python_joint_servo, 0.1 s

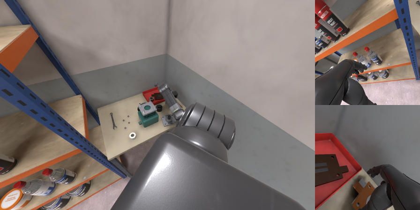R joints 7 30 33 75 -15 -81 66, 288 -699 65, -1 -5 -100, -20 -98 5, 96, tips 15 -12 123, 24 106 124, 6 106 125, -10 40 66, -21 39 60. L joints -11 6 -3 136 5 -87 3, 329 198 143, 0 0 -100, -100 8 0, 96, tips 15 12 123, 21 -106 124, 4 -106 125, -13 -107 122, -28 -104 102. Torso joints 384. Base. Head -58 47. Camera 31 -70 716, 36 -57 -74, -85 -53 0
right.servo_j([0.115, 0.525, 0.582, 1.313, -0.270, -1.406, 1.144])
right.gripper.move(0.096)
right.move_thumb(0.015, -0.012, 0.123)
right.move_index(0.024, 0.106, 0.124)
right.move_middle(0.006, 0.106, 0.125)
right.move_ring(-0.010, 0.040, 0.066)
right.move_little(-0.021, 0.039, 0.060)
left.servo_j([-0.188, 0.113, -0.055, 2.373, 0.086, -1.526, 0.053])
left.gripper.move(0.096)
left.move_thumb(0.015, 0.012, 0.123)
left.move_index(0.021, -0.106, 0.124)
left.move_middle(0.004, -0.106, 0.125)
left.move_ring(-0.013, -0.107, 0.122)
left.move_little(-0.028, -0.104, 0.102)
torso.move(0.384)
base.move(0.000, 0.000, 0.000)
head.move(-1.013, 0.826)

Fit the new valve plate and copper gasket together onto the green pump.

right.servo_j([0.137, 0.495, 0.610, 1.308, -0.353, -1.501, 1.264])
right.move_index(0.023, 0.105, 0.124)
right.move_ring(-0.010, 0.041, 0.066)
head.move(-1.012, 0.826)
